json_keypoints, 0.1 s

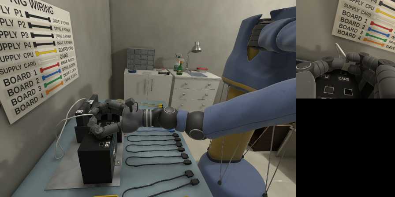R 393 -1052 973, -9 -99 -8, -97 6 24, 3, tips 0 -13 157, 15 10 160, -15 15 160. Base. Camera 788 -901 1231, -91 9 -41, 7 100 7
{"arm": {"points": [403.7, -932.4, 983.4, 404.7, -1052.3, 970.6, 382.1, -1050.8, 976.1], "thumb": [0.0, -13.0, 157.0], "index": [15.2, 10.1, 160.1], "middle": [-15.2, 15.4, 160.4]}, "base": [0.0, 0.0, 0.000]}

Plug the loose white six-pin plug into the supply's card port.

{"arm": {"points": [403.1, -932.6, 982.5, 402.5, -1052.4, 970.0, 383.1, -1051.1, 974.7], "thumb": [0.0, -2.6, 151.0], "index": [15.2, 1.1, 154.7], "middle": [-15.2, 3.0, 154.7]}}
